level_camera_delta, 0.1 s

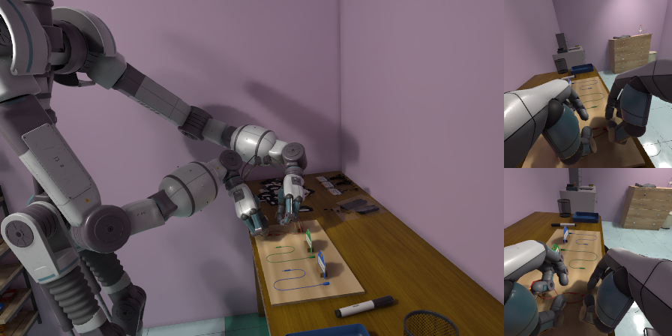R 3 511 1007, 47 88 2, -9 7 -99, 3, tips 24 40 133, 27 73 135, 9 54 92. L 53 497 1019, -36 89 -26, -25 18 95, 5, tips 24 -40 133, 26 -77 135, 9 -54 93. Base. Camera 535, -2 28 96, 100 8 0

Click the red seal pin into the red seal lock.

R500502501499501503499t500501501i500499500m499500500 L500500500500500500501t500500500i499500500m500500500 B500500500
